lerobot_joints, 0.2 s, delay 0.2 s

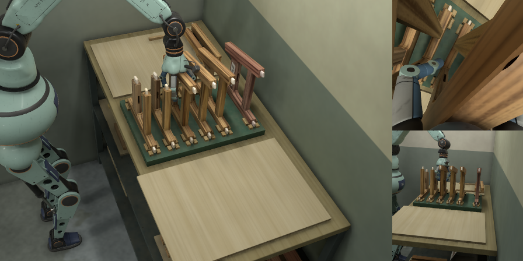R joints 22 31 96 -15 44 169, 480 -257 168, 0 -24 -97, -100 0 0, 62, tips 0 -39 146, 33 19 147, -34 20 146. Torso joints 308. Base. Camera -32 -1434 1315, 32 62 -72, 92 -39 7
{"j1.pos": 22.3, "j2.pos": 31.1, "j3.pos": 96.3, "j4.pos": -15.5, "j5.pos": 43.5, "j6.pos": 168.9, "grip.pos": 43, "thumb_x.pos": 0.0, "thumb_y.pos": -38.9, "thumb_z.pos": 146.5, "index_x.pos": 33.2, "index_y.pos": 19.4, "index_z.pos": 146.8, "middle_x.pos": -33.8, "middle_y.pos": 19.5, "middle_z.pos": 146.4, "t1.pos": 308.0, "forward.pos": 0.0, "left.pos": 0.0, "turn_left.pos": 0.0}

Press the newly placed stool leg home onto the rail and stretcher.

{"j1.pos": 22.1, "j2.pos": 33.6, "j3.pos": 96.0, "j4.pos": -16.5, "j5.pos": 41.5, "j6.pos": 170.1, "grip.pos": 44, "thumb_x.pos": 0.0, "thumb_y.pos": -38.8, "thumb_z.pos": 146.5, "index_x.pos": 33.5, "index_y.pos": 19.5, "index_z.pos": 146.9, "middle_x.pos": -34.0, "middle_y.pos": 19.5, "middle_z.pos": 146.4, "t1.pos": 307.5, "forward.pos": 0.0, "left.pos": -0.2, "turn_left.pos": 0.0}
